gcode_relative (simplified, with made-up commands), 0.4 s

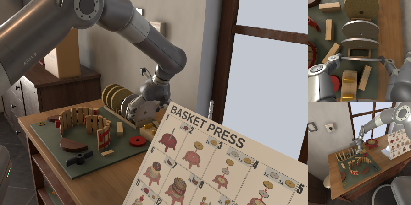R 579 457 873, -19 46 -87, 92 39 0, 106, tips 0 -61 176, 30 126 156, 0 68 178, -30 126 156. Base. Camera 345 -508 1316, 25 89 -38, 97 -26 3

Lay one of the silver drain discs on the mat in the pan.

G91 G1 X8.7 Y-14.1 Z58.4 A-5.2 B-1.8 C0.5 S90.6
